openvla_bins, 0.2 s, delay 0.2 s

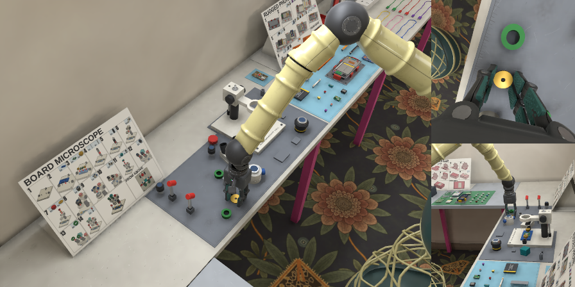R 72 186 1452, 0 69 73, -84 -40 37, 35. Camera 1204, 0 -68 -73

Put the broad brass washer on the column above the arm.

128 109 118 128 126 125 63
